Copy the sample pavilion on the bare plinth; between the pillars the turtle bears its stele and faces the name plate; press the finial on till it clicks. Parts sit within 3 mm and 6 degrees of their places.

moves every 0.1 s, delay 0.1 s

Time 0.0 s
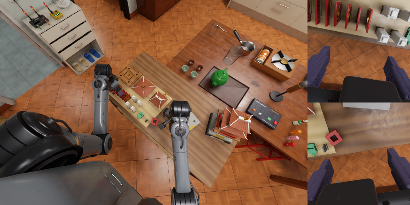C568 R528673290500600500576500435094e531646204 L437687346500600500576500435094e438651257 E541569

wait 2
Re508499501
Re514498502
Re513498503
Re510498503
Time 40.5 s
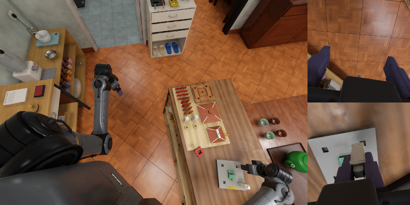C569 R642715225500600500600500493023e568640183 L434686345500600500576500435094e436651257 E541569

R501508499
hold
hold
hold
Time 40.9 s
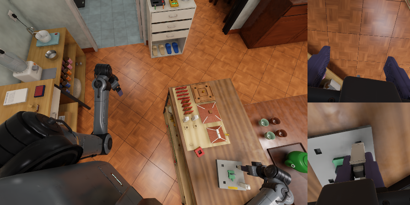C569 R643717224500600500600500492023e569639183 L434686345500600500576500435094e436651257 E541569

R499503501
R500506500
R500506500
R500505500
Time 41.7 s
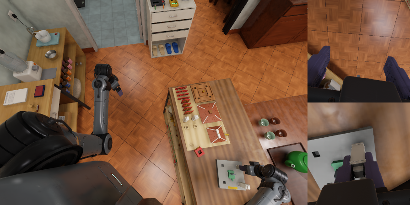C569 R643722225500600500600500492023e570638183 L434686345500600500576500435094e436651257 E541569

R500502500
hold
hold
R500500500500500500515
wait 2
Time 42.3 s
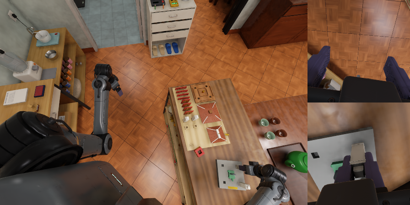C569 R643722225500600500600500492027e570638183 L434686345500600500576500435094e436651257 E541569

hold
hold
hold
R500490501
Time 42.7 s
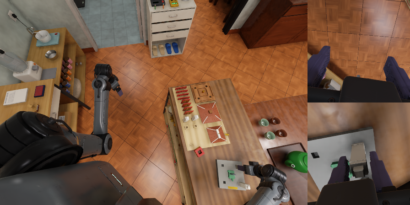C569 R643722225500600500600500492038e570638183 L434686345500600500576500435094e436651257 E541569

R500479501
R500473500
R499474499
R500484499
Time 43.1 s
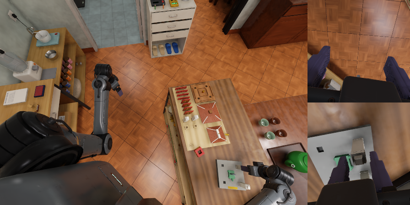C569 R643710225500600500600500492038e567640184 L434686345500600500576500435094e436651257 E541569

R500495500
hold
hold
hold
B504504500
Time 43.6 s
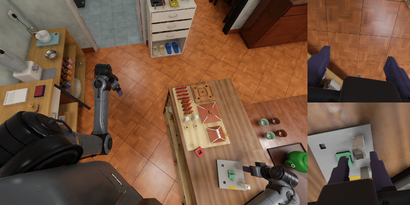C569 R643710225500600500600500492038e567640184 L434686345500600500576500435094e436651257 E541569

B510510500
B518517500
B525524500
B531530501
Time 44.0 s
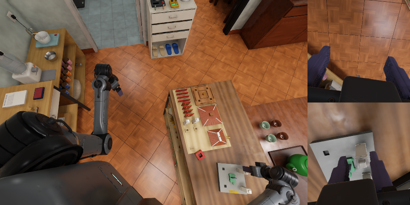C569 R643713228500600500600500492038e567643186 L435689350500600500576500435094e437654259 E541569

B536536501
B540540500
B544543500
B546545501
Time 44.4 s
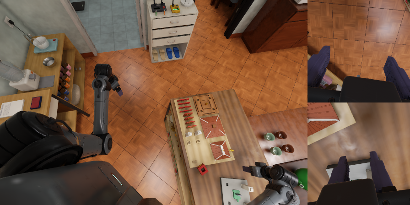C568 R644713228500600500600500492038e568643189 L437690350500600500576500435094e438654262 E541569

B547546501
B547546501
B546545501
B543542501
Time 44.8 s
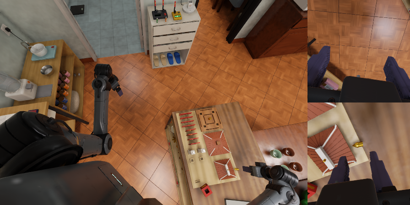C569 R645711230500600500600500492038e569641190 L436687351500600500576500435094e438652263 E541569

B540539500
B535535500
B530530500
B525524501
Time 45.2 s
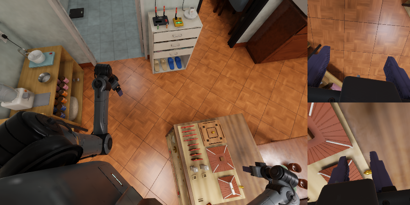C569 R643711228500600500600500492038e567641187 L434687349500600500576500435094e436651260 E541569

B518517501
B510510500
B504504500
hold
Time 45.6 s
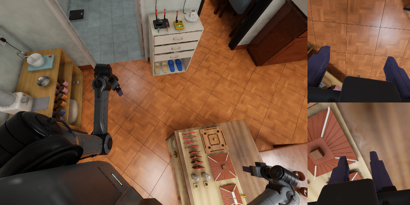C569 R644711223500600500600500492038e568641183 L436687344500600500576500435094e438651256 E541569

hold
hold
hold
R500500500 E498500
E487499
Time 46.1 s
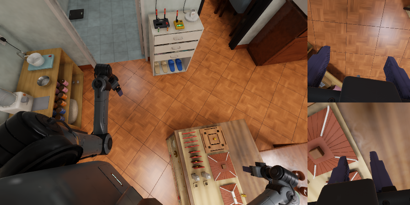C569 R644711223500600500600500492038e568641183 L436687344500600500576500435094e438651256 E541569

E466498
E440496
E413494
E388492
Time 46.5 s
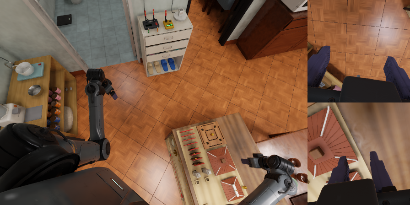C568 R645711235500600500600500501038e573641188 L427687338500600500581500442094e436651250 E531568

E366490
E349489
E337488
E331488
